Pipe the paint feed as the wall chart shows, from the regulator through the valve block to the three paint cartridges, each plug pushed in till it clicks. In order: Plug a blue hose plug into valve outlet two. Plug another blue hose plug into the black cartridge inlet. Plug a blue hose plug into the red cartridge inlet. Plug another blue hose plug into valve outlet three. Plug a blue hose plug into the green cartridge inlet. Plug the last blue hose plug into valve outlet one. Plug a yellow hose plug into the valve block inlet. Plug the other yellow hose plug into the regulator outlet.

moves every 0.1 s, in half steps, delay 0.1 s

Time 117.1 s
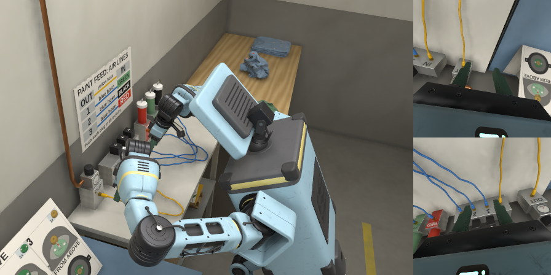C535 R468725545468594504473495404050e528692604 L448724477470595513474505404050e485683397

hold
hold
hold
hold
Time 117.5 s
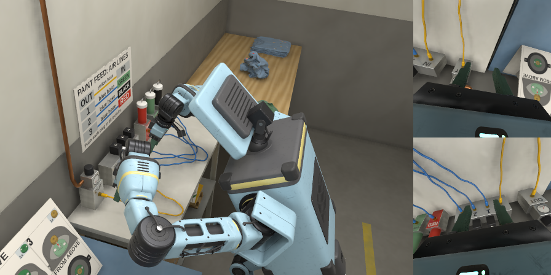C535 R468725545468595504473495404050e528692604 L448724477470595513474505404050e485683396

hold
hold
hold
hold
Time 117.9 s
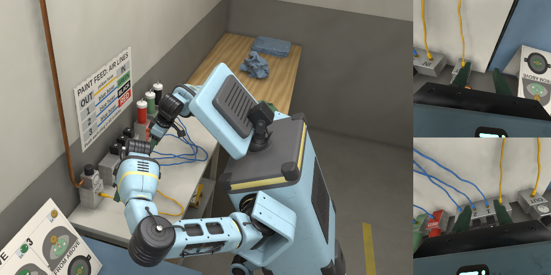C535 R468725545468595504473495404050e528692604 L448724477471595513474505404050e485683396

hold
hold
hold
hold
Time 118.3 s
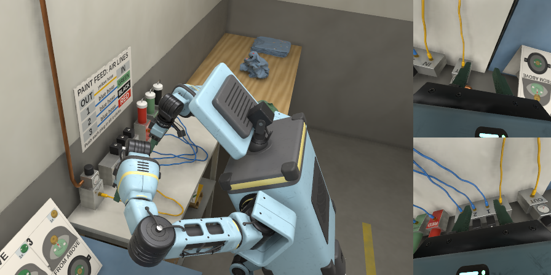C535 R468725545468595504473495404050e528692604 L448724477471595513474505404050e485683396

done
